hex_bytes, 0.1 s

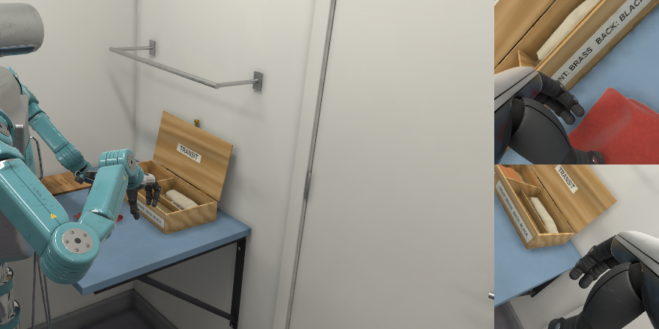R -221 638 1274, 7 98 16, 38 -18 91, 52, tips 15 13 124, 21 80 125, 4 80 125. L -429 833 1654, 1 100 0, -79 1 -61, 46, tips 15 -16 124, 21 -77 125, 4 -78 125. Base. Camera 1675, 3 36 93, 100 -9 0

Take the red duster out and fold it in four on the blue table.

8008008008008008007518008008008008008008008008008017FA7CF80080080082B800800800800800800800800800800800800
